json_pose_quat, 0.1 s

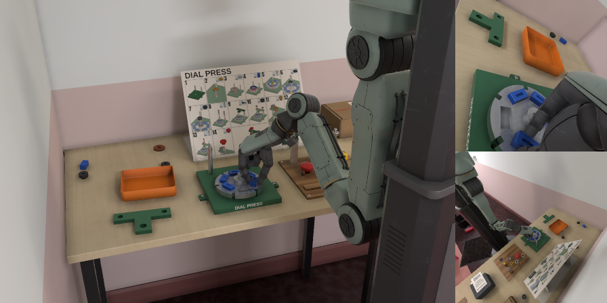R 455 61 836, 1 0 -100, 73 69 1, 5, tips 19 40 149, 21 73 150, 9 54 76, -13 51 67. Base. Camera -571 768 1588, 76 -46 -47, -52 -85 -1
{"arm": {"position": [0.455, 0.061, 0.836], "rotation": [0.006, 0.395, 0.919, 0.003], "gripper": 0.005, "thumb": [0.019, 0.040, 0.149], "index": [0.021, 0.073, 0.150], "middle": [0.009, 0.054, 0.076], "ring": [-0.013, 0.051, 0.067]}, "base": [0.000, 0.000, 0.000]}

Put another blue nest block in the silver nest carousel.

{"arm": {"gripper": 0.006, "thumb": [0.019, 0.039, 0.149], "index": [0.021, 0.075, 0.150], "middle": [0.009, 0.053, 0.076], "ring": [-0.013, 0.050, 0.067]}}
